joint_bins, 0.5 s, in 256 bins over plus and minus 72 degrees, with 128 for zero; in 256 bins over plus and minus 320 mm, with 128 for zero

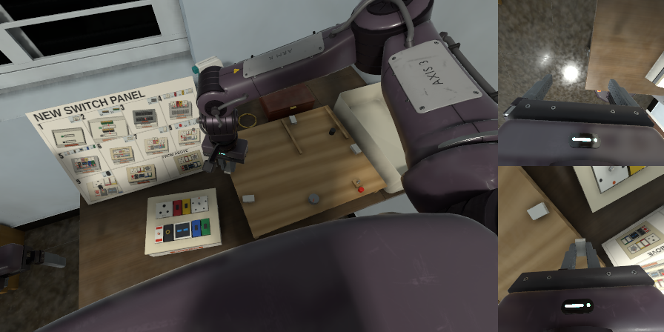R joints 93 22 -116 95 -65 0 16, 455 -80 104, 0 -1 -100, 55 83 0, 18. L joints 93 92 -112 116 -73 -8 112, 332 421 127, 0 0 -100, 0 -100 0, 110. Torso joints 744. Base. Head -20 60. Camera 118 -21 698, 47 -17 -87, -34 -94 0

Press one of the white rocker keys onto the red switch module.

125 91 132 115 126 130 120 0 128 128 128 128 128 128 128 255 129 128 128 128 128 128
